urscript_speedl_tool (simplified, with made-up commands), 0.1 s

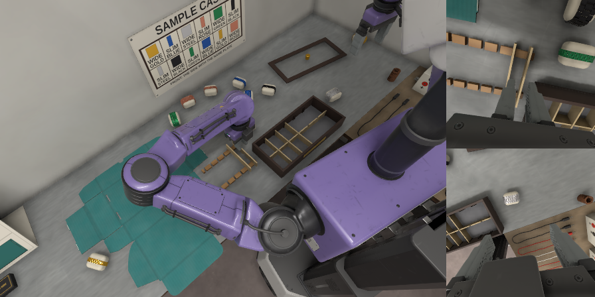R 421 576 713, 0 100 0, 88 0 48, 94. L -9 762 468, 1 100 1, 74 -1 67, 20. Base. Camera 846, -8 86 51, 100 10 0

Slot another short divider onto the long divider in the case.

right: speedl(in_tool([0.000, 0.000, 0.000, 0.00, 0.00, 0.00]), a=5)
right: rq_move(0)
left: speedl(in_tool([0.010, -0.023, 0.069, -0.01, -0.04, -0.07]), a=5)
left: rq_move(200)
set_base([0.000, 0.000, 0.00])
